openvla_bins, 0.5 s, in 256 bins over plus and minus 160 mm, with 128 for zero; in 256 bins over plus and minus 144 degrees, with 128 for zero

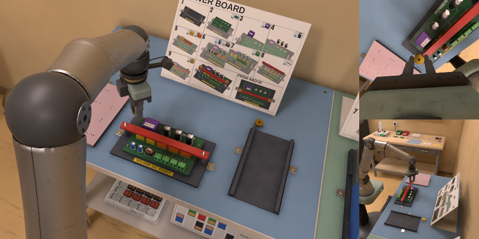R -120 -29 888, -6 65 76, 43 70 -57, 26. Base. Camera 760, 6 -65 -76

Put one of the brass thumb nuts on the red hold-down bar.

96 143 124 129 113 111 3 128 128 128
